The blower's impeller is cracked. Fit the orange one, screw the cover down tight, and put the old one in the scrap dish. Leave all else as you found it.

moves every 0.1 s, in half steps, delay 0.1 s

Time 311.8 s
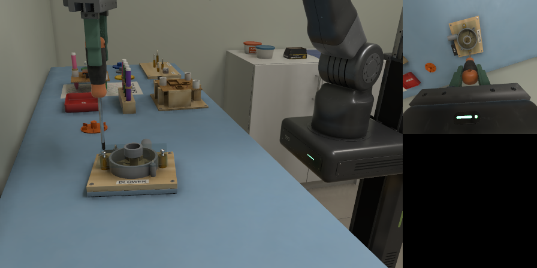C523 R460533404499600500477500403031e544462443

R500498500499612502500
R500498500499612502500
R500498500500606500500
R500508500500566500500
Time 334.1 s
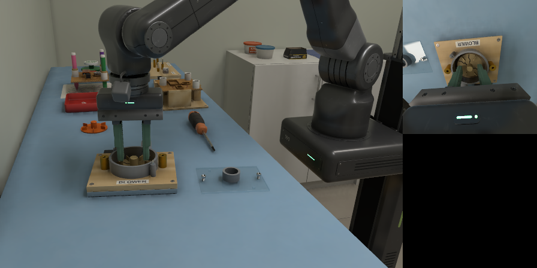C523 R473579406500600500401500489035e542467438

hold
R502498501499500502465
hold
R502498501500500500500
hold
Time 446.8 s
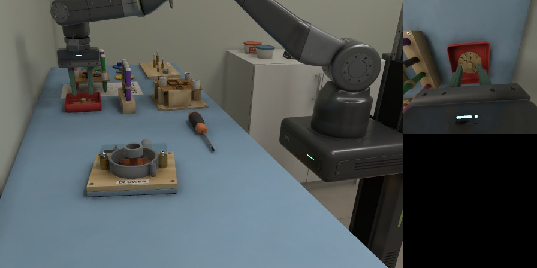C523 R419575511500600500404500474035e506492489

R531414494500500500540
R550418492500500500540
R569432489500500500540
R578444486500500500540
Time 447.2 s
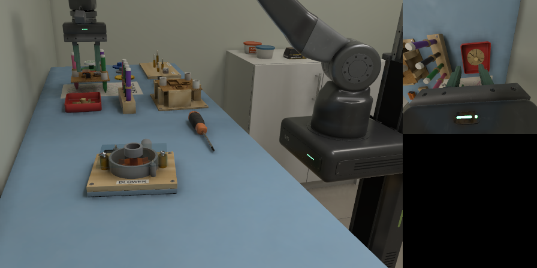C523 R429558509500600500404500474063e517476488

R577452488500500500540
R563462489500500500535
R545472493
R527484496
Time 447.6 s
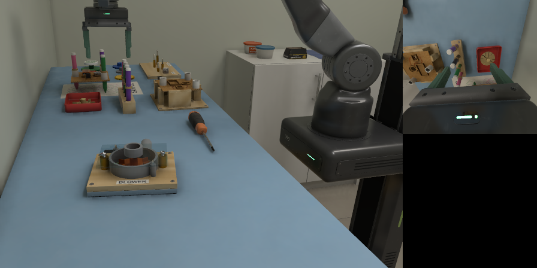C523 R443549507499600500404499474110e529464487

R513492497
hold
hold
hold
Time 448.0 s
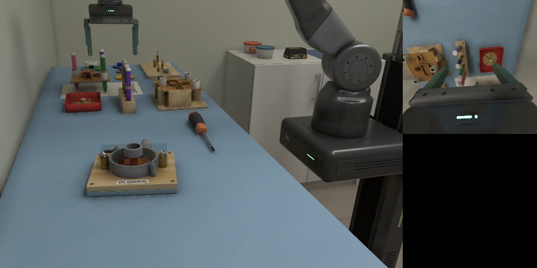C523 R444549507499600500404499474110e531463487

hold
hold
hold
hold
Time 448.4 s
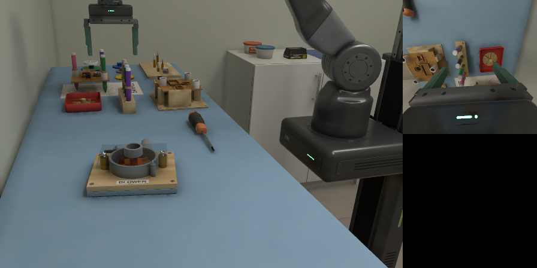C523 R444549507499600500404499474110e531463487

hold
hold
hold
hold
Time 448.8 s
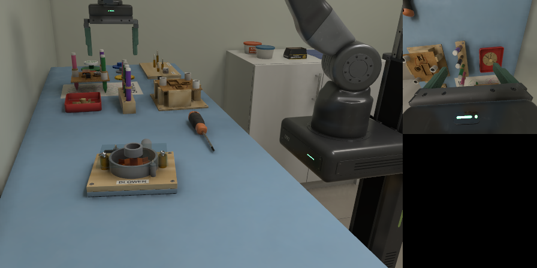C523 R444549507499600500404499474110e531463487

done
